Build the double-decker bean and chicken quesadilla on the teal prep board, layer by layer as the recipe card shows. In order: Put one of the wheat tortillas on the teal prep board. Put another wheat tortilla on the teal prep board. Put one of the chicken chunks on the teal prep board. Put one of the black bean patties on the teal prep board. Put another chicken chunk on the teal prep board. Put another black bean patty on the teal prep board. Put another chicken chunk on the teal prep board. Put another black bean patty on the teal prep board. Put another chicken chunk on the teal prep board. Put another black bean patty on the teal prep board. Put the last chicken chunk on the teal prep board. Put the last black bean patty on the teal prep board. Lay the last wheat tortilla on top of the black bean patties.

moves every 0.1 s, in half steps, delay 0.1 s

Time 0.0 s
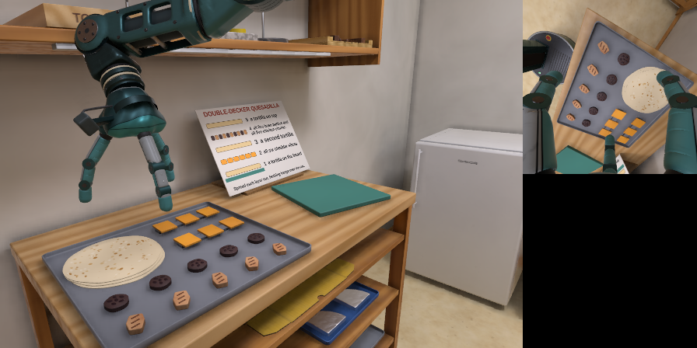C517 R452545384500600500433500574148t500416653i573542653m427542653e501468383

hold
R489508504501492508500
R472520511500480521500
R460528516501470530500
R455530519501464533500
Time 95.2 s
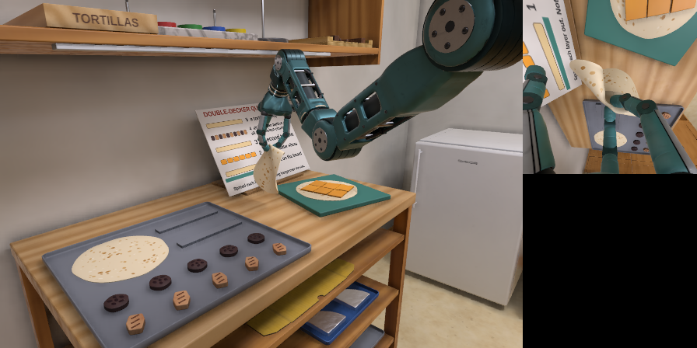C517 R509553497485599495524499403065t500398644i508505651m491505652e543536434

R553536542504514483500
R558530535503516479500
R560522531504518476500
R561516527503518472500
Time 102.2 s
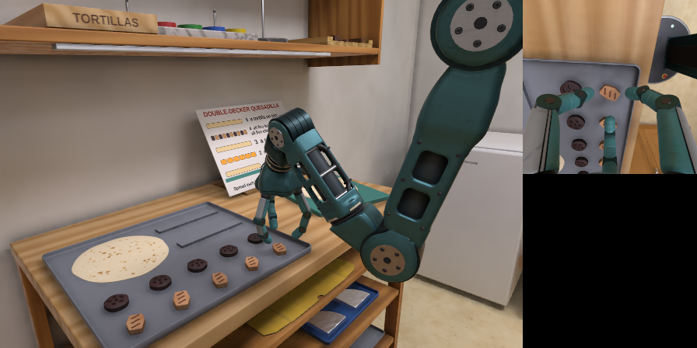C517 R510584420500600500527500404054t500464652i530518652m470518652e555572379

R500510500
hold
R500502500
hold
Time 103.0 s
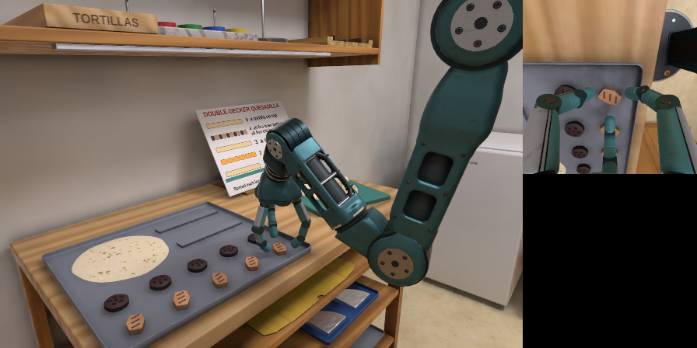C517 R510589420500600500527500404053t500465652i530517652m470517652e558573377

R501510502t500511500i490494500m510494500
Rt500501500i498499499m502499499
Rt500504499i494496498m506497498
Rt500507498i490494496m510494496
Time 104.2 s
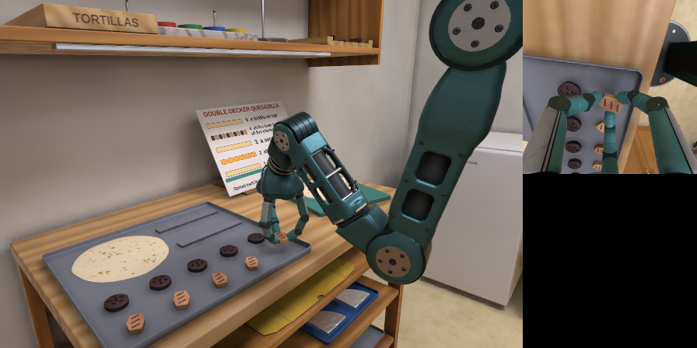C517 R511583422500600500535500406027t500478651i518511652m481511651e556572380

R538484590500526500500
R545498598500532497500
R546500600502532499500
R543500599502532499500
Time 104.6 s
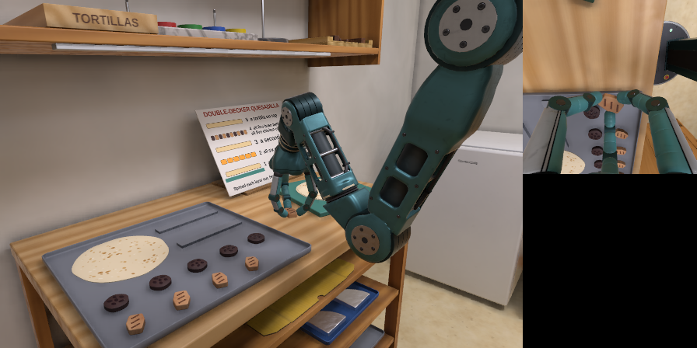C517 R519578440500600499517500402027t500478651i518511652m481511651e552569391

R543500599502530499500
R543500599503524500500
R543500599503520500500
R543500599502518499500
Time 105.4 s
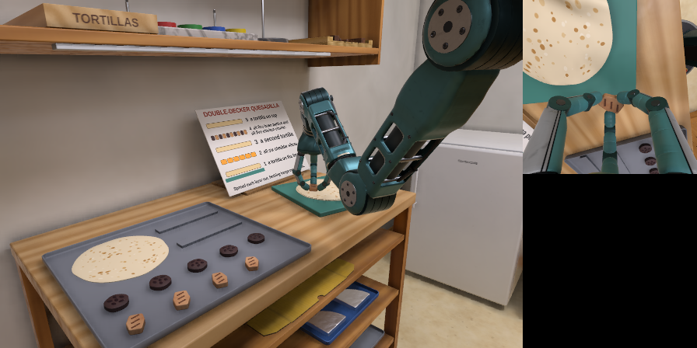C517 R539577483500600499483499401027t500478651i518511652m481511651e554558416

R543500599503512500500
R543502599503510500500
R543502599503510500500
R542502598503510500500
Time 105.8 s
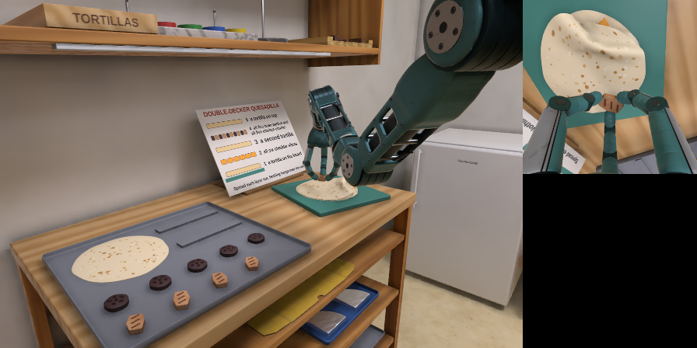C517 R549577505500600499474499404027t500478651i518511652m481511651e558548430

R538504593503508500500
R527518571503506500500
R518534547503504500500
R506542523
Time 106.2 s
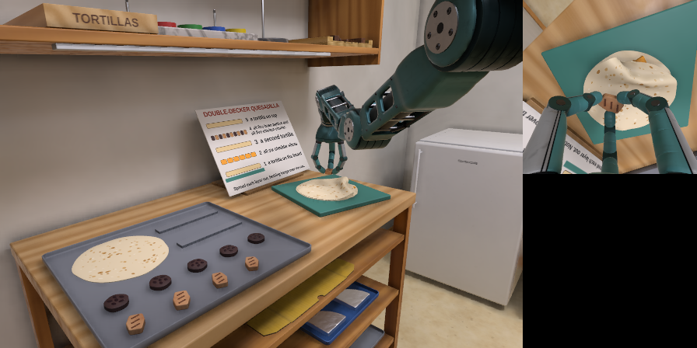C517 R558579524500600499467499405027t500478651i518511652m481511651e561531443

R499540508
R497526500
R497510500
hold
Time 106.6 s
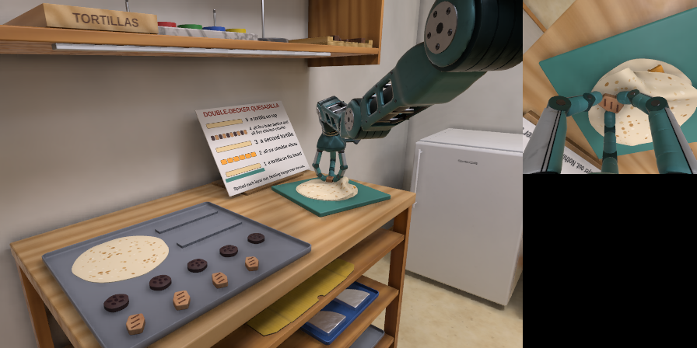C517 R559587527500600500467500406027t500478651i518511652m481511651e562528445

hold
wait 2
Rt500501499i496498498m504498498
Rt500491500i507504500m493504500
Rt500485501i514508501m486508501
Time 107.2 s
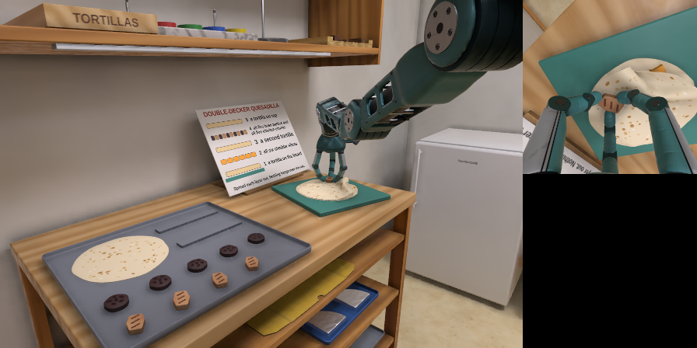C517 R559587527500600500467500406028t500477651i519511652m481511651e562528445

Rt500485501i515509501m485508501
Rt500492501i510506501m491505501
hold
Ri501501500
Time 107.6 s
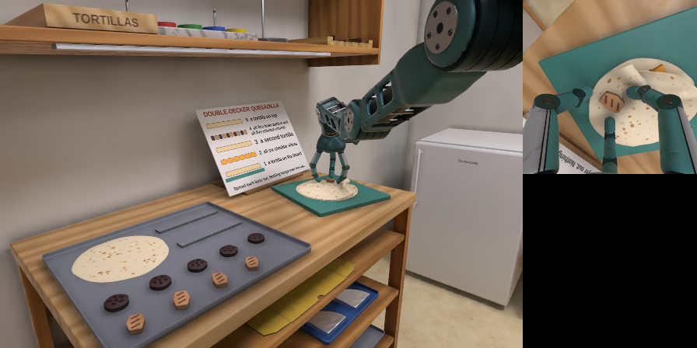C517 R559587527500600500467500406060t500462652i533519653m467519652e562528445

R500496500
R500478497
R495460491
R478460467500498500500
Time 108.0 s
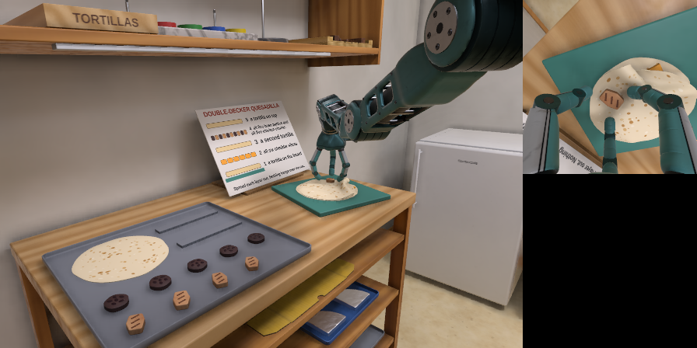C517 R559584527500600500467500406060t500461653i533519653m467519653e562528444

R460468439499494498500
R449482420499490498500
R444494414500488500500
R442502411497488500500
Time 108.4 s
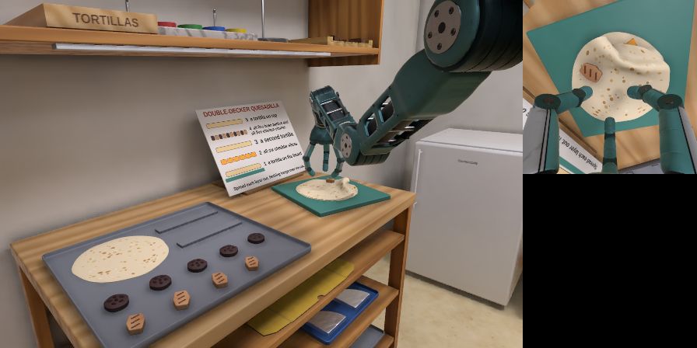C517 R550578513500600501472501404060t500461653i533519653m467519653e558540436

R442502411497488500500
R443502412497488500500
R443502412497486500500
R442500411497484500500
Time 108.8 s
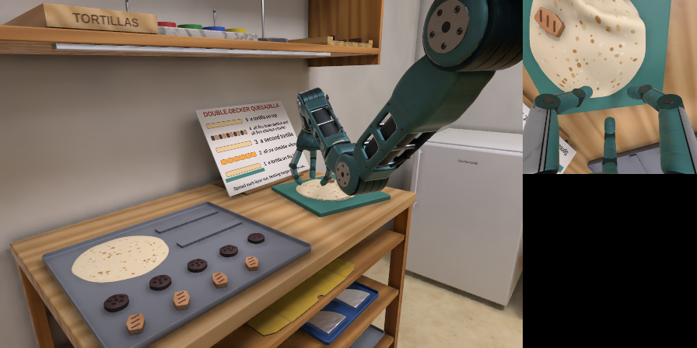C517 R537578494500600501481501402060t500461653i533519653m467519653e554552424

R442500411497484500500
R443502412498484501500
R443502412498482501500
R440502412497480500500
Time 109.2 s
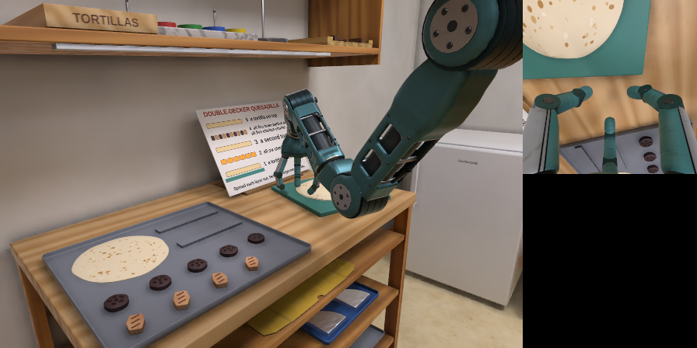C517 R525578475500600501493501400060t500461653i533519653m467519653e549560412

R442500413497480500500
R443500412500480500500
R443502412500478500500
R443502412497476500500
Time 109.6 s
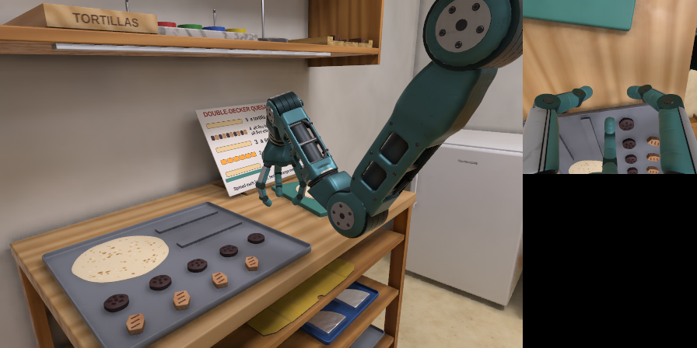C517 R512578455500600501509501400060t500461653i533519653m467519653e546564401

R444502414497476500500
R449514420498476501500
R454530429498480501500
R472538456498488501500
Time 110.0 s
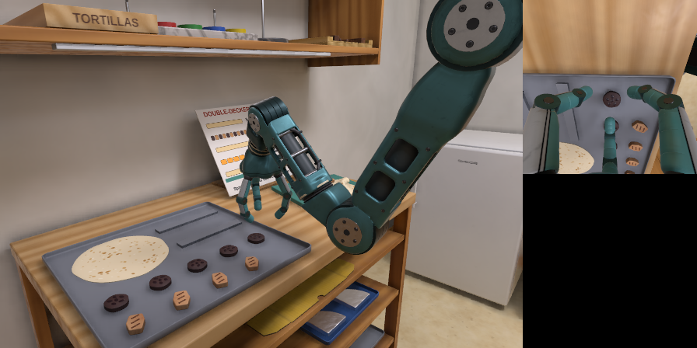C517 R500580437500600501526501404060t500461653i533519653m467519653e544567391

R489540483
R499528498
R501514502
R500504500500500500500
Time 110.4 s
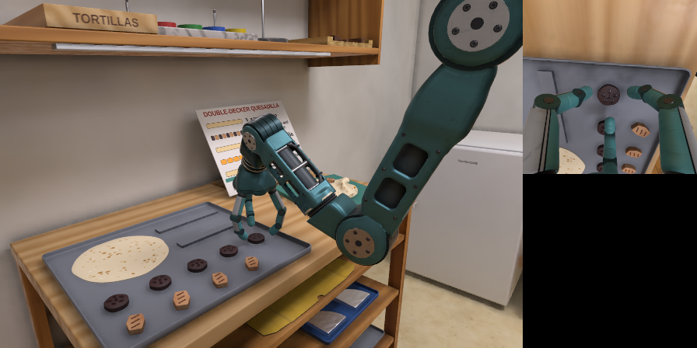C517 R497587433500600500530500405060t500461653i533519653m467519653e546569386

hold
hold
hold
R501514504t500503500i498499500m502499500
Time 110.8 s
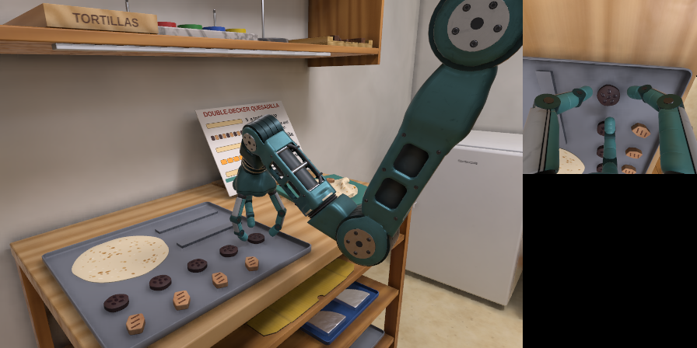C517 R497588433500600500530500405060t500461653i533519653m467519653e547569386

R501528507t500508500i493496500m507496500
R501524504t500513500i489494500m511494500
R500510500t500508500i493496500m507496500
Rt500504498i495497498m505497498
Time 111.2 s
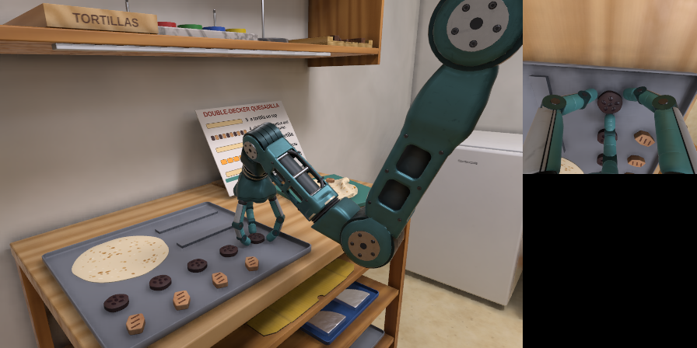C517 R497592434500600500530500405042t500472653i526515653m474515653e548570385

Rt500508497i490495496m510494496
Rt500510497i488493496m512493496
R498500501m511494496
hold
hold
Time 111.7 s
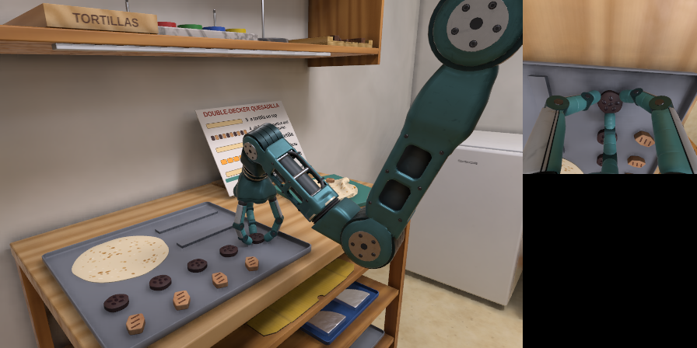C517 R497592434500600500530500405035t500475652i522513652m478513652e548570385

R500478500
R503454503500502500500
R516438516500506500500
R531432534500512500500
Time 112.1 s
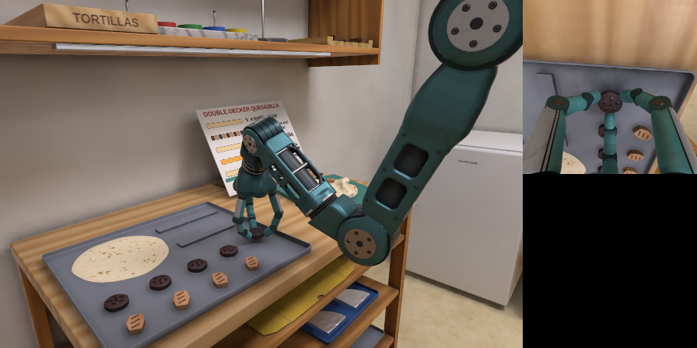C517 R497587434500600500529500404034t500475652i522513652m478513652e546569387

R551456556499520498500
R565484573499526498500
R573498579500528500500
R573500579500528500500
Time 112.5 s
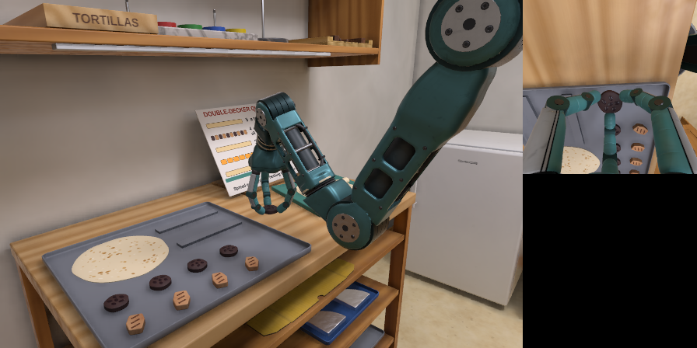C517 R508578445500600500516500401034t500475652i522513652m478513652e545566395

R571500579502526499500
R571500579502524499500
R573500579502524499500
R573498579502524499500
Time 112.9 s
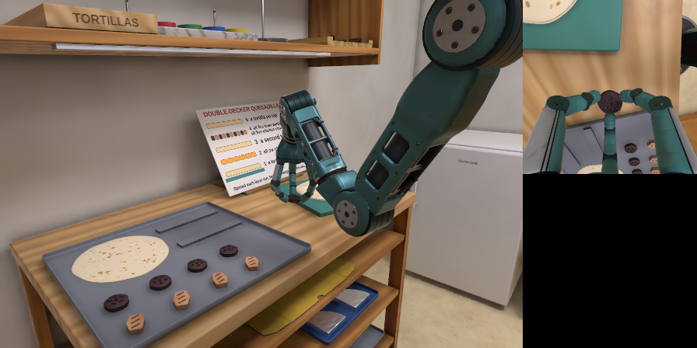C517 R524578463500600500496500400034t500475652i522513652m478513652e550564404

R571500579502522499500
R571500579502522499500
R572500578502522499500
R573498579502520499500
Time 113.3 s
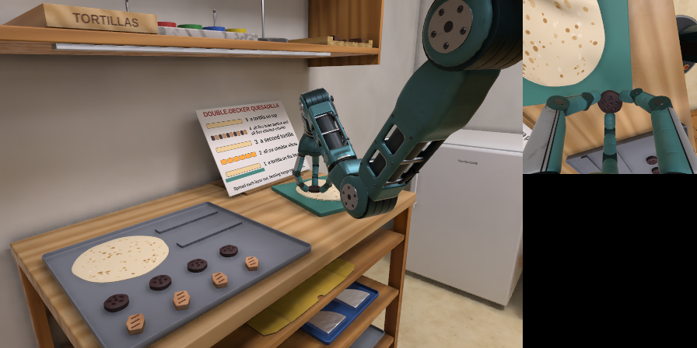C517 R540578480500600499478500402034t500475652i522513652m478513652e555560414

R573498579503516500500
R571500579503516500500
R569502578500516500500
R565504573502514499500
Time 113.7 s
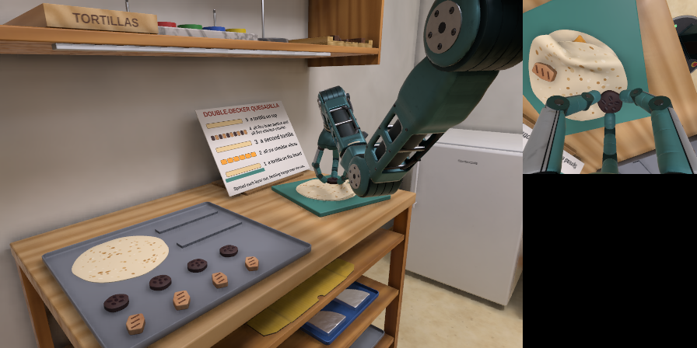C517 R556578498500600500465500406034t500475652i522513652m478513652e561553425

R551518556503510500500
R532532536503508500500
R514540517
R502538506
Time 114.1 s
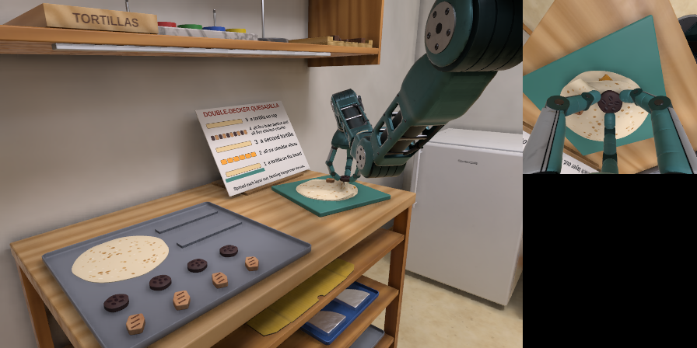C517 R568582510499600499457499410034t500475652i522513652m478513652e566546432

R498524501
hold
hold
hold
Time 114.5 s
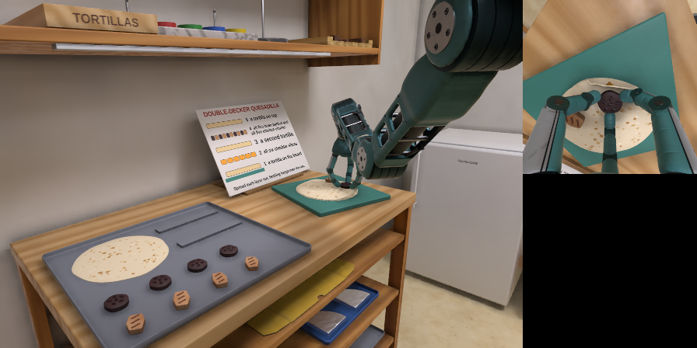C517 R569587511500600500456500410034t500475652i522513652m478513652e567547432

Rt500507497i491495496m509495496
Rt500500499i498499498m502499499
Rt500492500i506503500m494503500
Rt500490501i508505501m492505501
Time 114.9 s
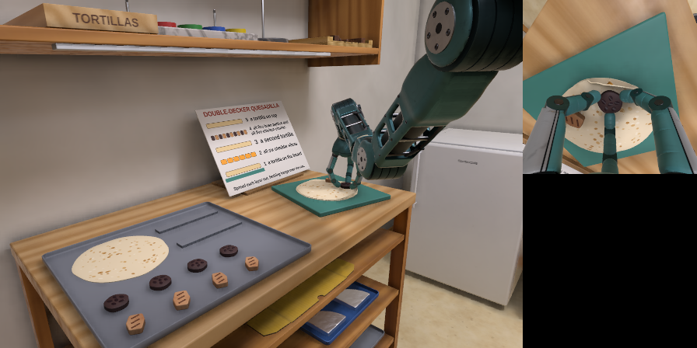C517 R569587511500600500456500410035t500474652i522513652m477513652e567547431

Rt500491501i509505501m491505501
Ri505503500m495503500
Rt500499500i502501500m498501500
hold
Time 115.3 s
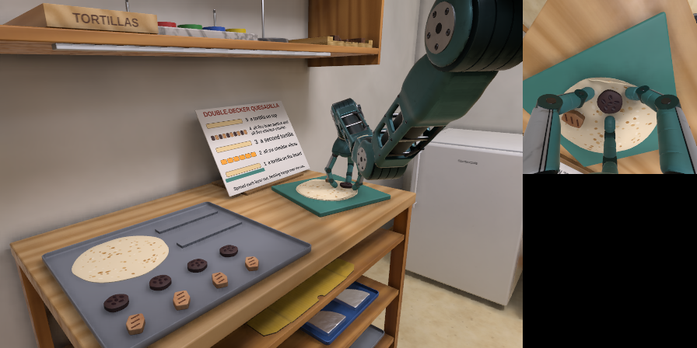C517 R568587511500600500456500410055t500464653i531518652m469518652e566547431

R499488498
R498468494
R485458479
R465462448500498500500
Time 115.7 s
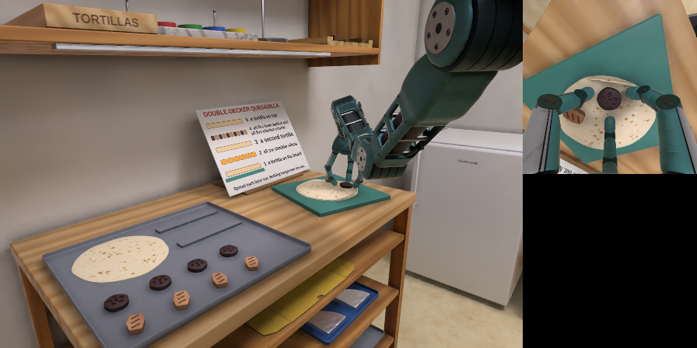C517 R568584510500600501456500410056t500464653i531518652m468518652e566547432

R449476425499496498500
R442490413499496498500
R439498410497494500500
R440500412497494500500
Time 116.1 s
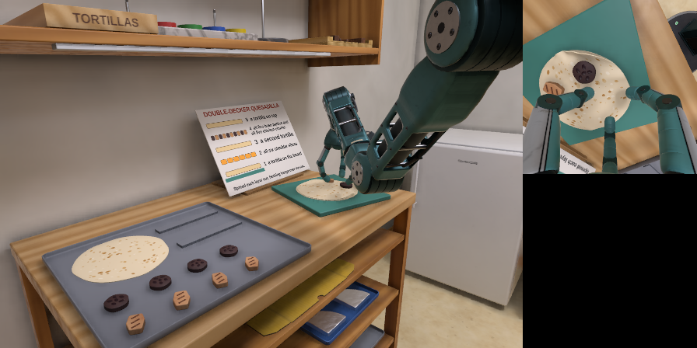C517 R558578496500600501458501409056t500464653i531518652m469518652e562554424

R440502412497494500500
R440502412498492501500
R439502410498488501500
R439500410497488500500
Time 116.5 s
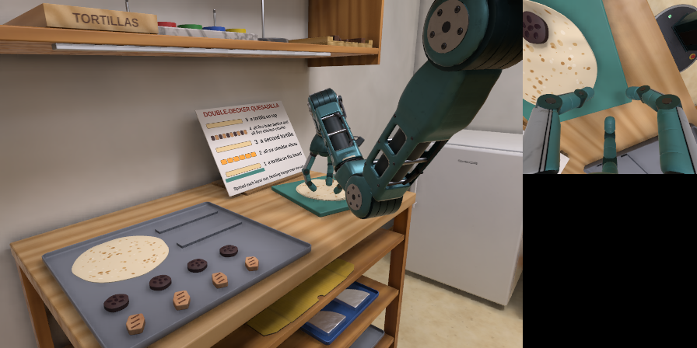C517 R545578477500600501463501407056t500464653i531518652m469518652e556562411

R436500413497488500500
R431502420497486500500
R426502423497484500500
R420500428498480501500
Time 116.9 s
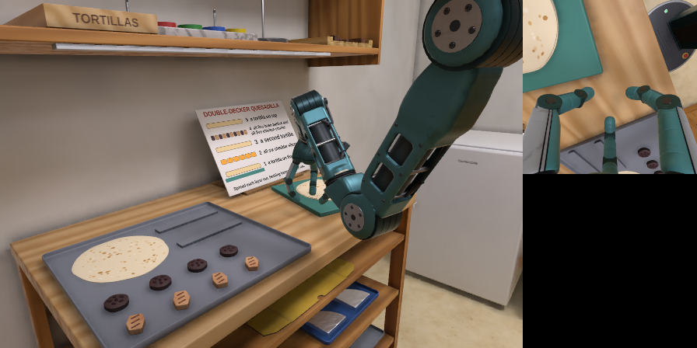C517 R531578458500600501473501404056t500464653i531518652m469518652e552566400

R417502431498480501500
R419500430500480500500
R431500430500476500500
R448500431497470500500
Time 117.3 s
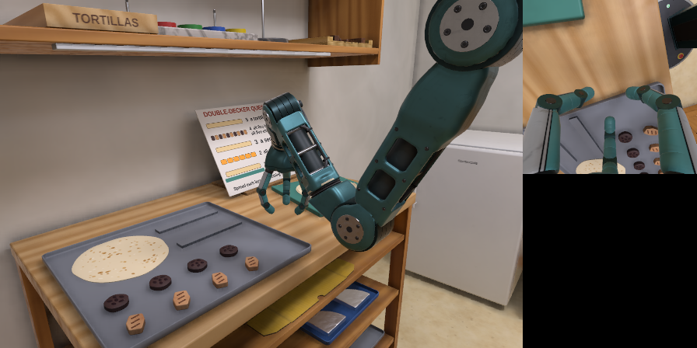C517 R513578442500600501487501401056t500464653i531518652m469518652e545567393

R462500432497466500500
R471500430498464501500
R474500428498462501500
R476500427498464501500
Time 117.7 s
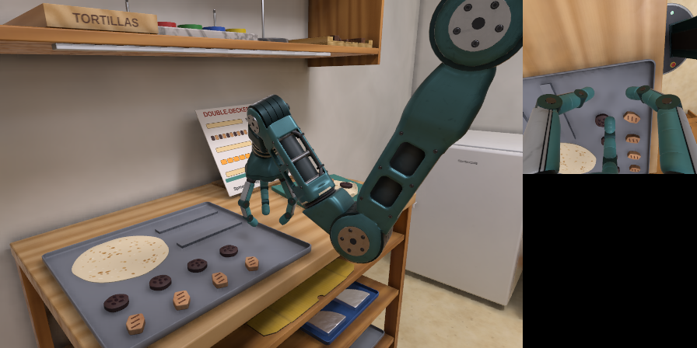C517 R503578427500600501512501401056t500464653i531518652m469518652e544568386

R475504429498464501500
R476506434500462500500
R481512446500476500500
R486520465498500501500
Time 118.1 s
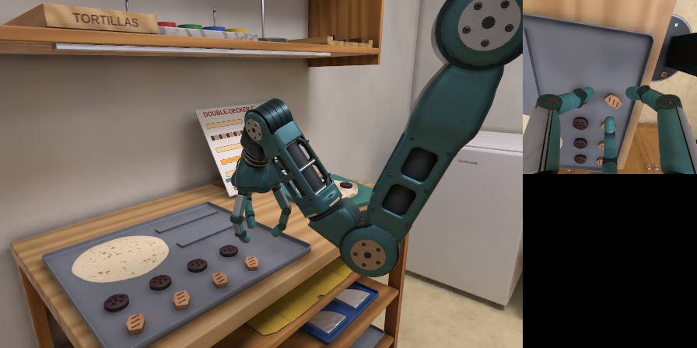C517 R498579412500600501540501408056t500464653i531518652m469518652e546570379

R493526479497520500500
R497528490498530501500
R497528497500530500500
R500524500500526500500
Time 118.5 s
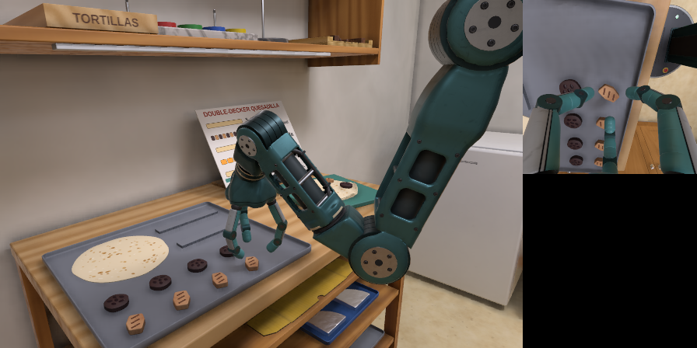C517 R496584406500600500531500405056t500464653i531518652m469518652e548571376

R500516500500518500500
hold
R500502500
hold
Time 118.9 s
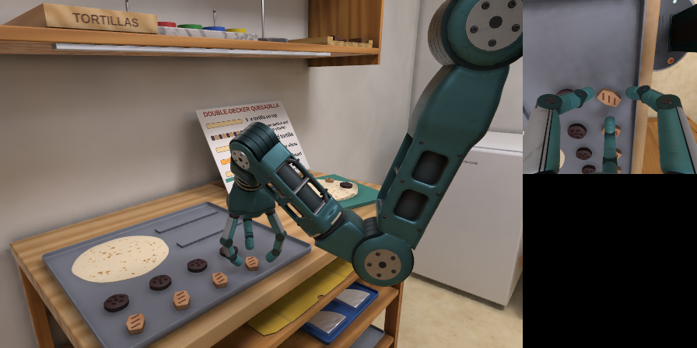C517 R496588406500600500518500402056t500464653i531518652m469518652e549571375

hold
hold
R500514500500492500500t500506500i495497500m505497500
R498526501500486500500t500512500i490494500m510494500
R498522501500490500500t500512500i490494500m510494500
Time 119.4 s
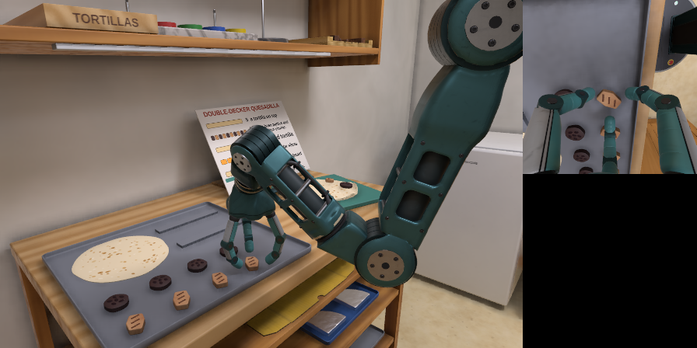C517 R496590406500600500522500402049t500468653i529517653m471517652e550571375

R498510501t500506500i490494500m510494500
Rt500505500i495497500m505497500
Rt500502500i498499500m502499500
Rt500504498i496498498m504498498
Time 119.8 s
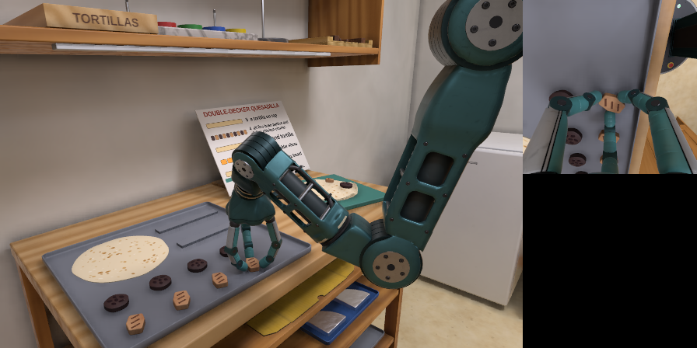C517 R495592406500600500524500403029t500477653i520511653m480512653e552572374

Rt500507497i492495496m508495496
Rt500509496i489494494m511494494
Rm510494495
R500498500500498500500
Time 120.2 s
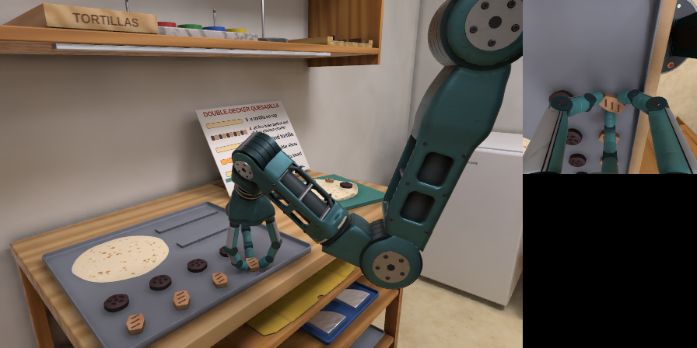C517 R495592406500600500524500403026t500479652i518511652m481511652e552572374

R500486500500492500500t500507497i491495496
R501470502500484500500
R503454503500474500500
R504446507500470500500
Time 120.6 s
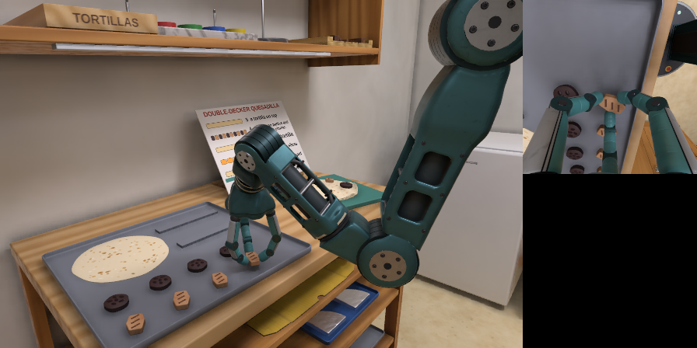C517 R495587406500600500533500406026t500479652i518511652m481511652e551572375

R507450521500482500500
R515464537500498500500
R524480561500516500500
R531494578499532498500
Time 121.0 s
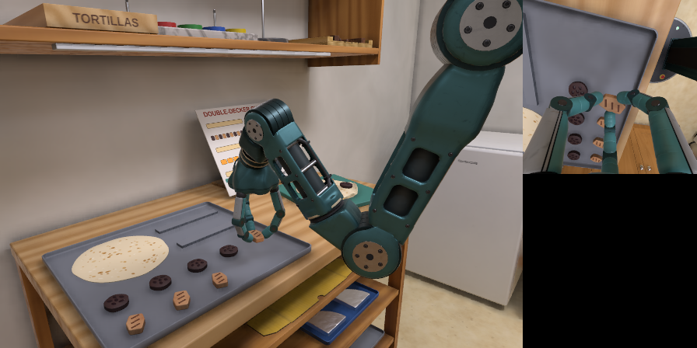C517 R498578412500600501541501409026t500479652i518511652m481511652e546570379

R532498585500538500500
R533500584500538500500
R535500583500538500500
R538500583502536499500
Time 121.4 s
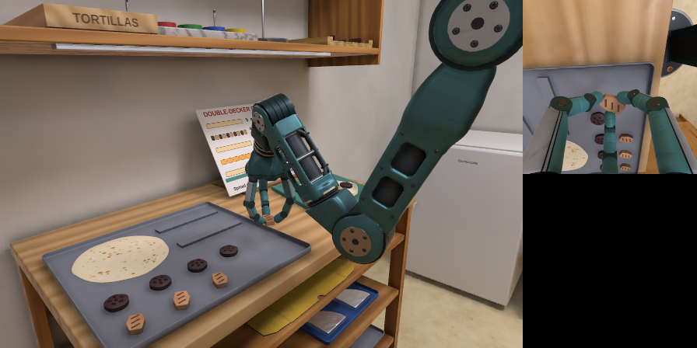C517 R505578431500600499514499401026t500479652i518511652m481511652e545568387

R549498584503528500500
R562500584503522500500
R569500583502518499500
R572500584502516499500
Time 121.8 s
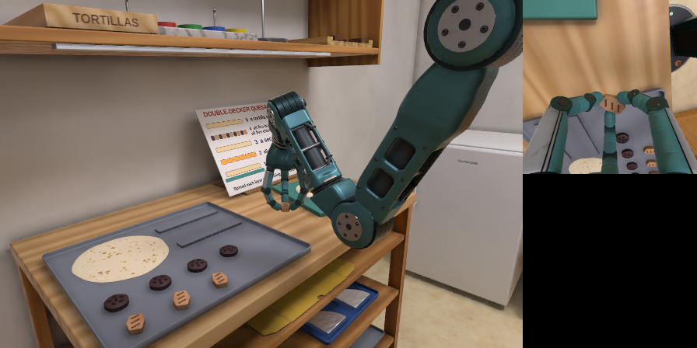C517 R517578449500600500494500400026t500479652i518511652m481511652e547566395

R572500584500514500500
R567498585500514500500
R563498588502512499500
R558500592503508500500
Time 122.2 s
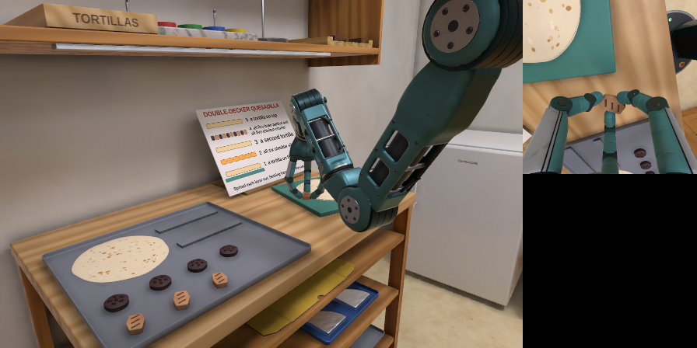C517 R533578468500600499483499402026t500479652i518511652m481511652e552564406

R555500592503506500500
R554498593502506499500
R555498595502506499500i490496496m510496496
R555500595503504500500i490496496m510496496
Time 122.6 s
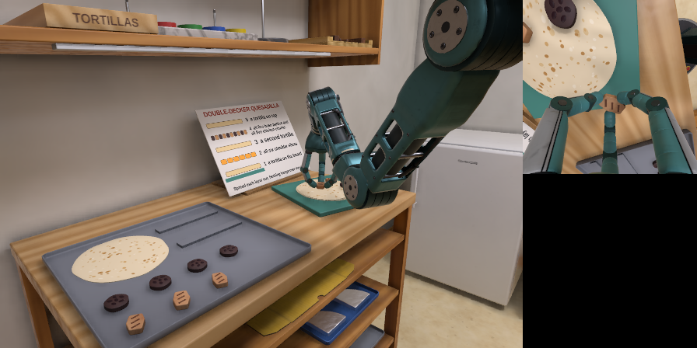C517 R545578488500600499478499403026t500479652i518511652m481511652e556558418

R554500593i490496496m510496496
R554498593i490496496m510496496
R554500593i490496496m510496496
R550504589i490496496m510496496
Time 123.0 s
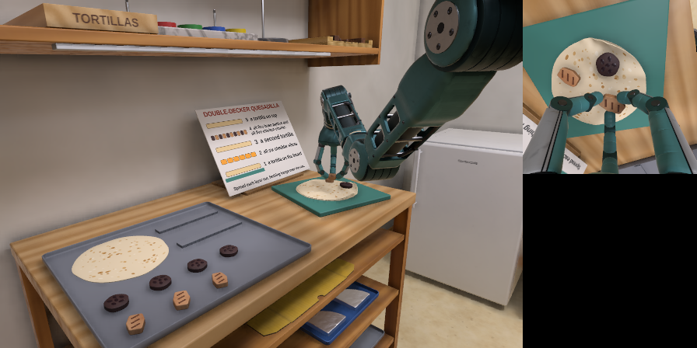C517 R558578509500600499476499403026t500479652i518511652m481511652e562547431

R539518569i490496496m510496496
R524532545i490496496m510496496
R511540522t500508497i490496496m510496496
R501538507i490496496m510496496
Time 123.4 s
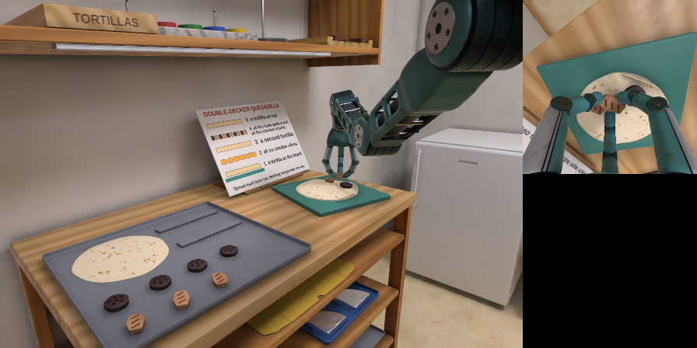C517 R566583522500600499476499403026t500479652i518511652m481511652e567536440

R498524501i490496496m510496496
R497510500i490496496m510496496
hold
hold
